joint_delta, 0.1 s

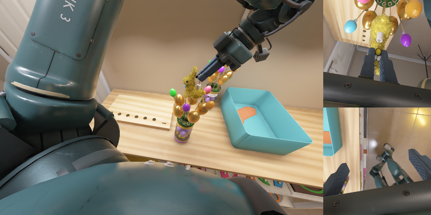R joints 154 57 -133 89 -59 106 -111, 409 -378 484, -1 0 -100, -70 -72 1, 110. L joints 140 2 -137 81 -41 102 162, 428 135 419, -22 50 -84, -90 -44 -2, 10. Torso joints 430. Base. Head 37 46. Camera 93 49 599, 56 42 -72, 60 -80 0

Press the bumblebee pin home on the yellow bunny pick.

L494500498506498490505498 B500500500
